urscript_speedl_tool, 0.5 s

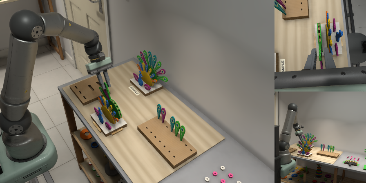R -148 796 964, 27 88 -39, -82 0 -57, 18. Camera 971, 0 65 76, 100 0 0

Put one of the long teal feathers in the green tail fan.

speedl(in_tool([0.031, -0.014, -0.074, 0.00, 0.00, 0.00]), a=5)
rq_move(214)
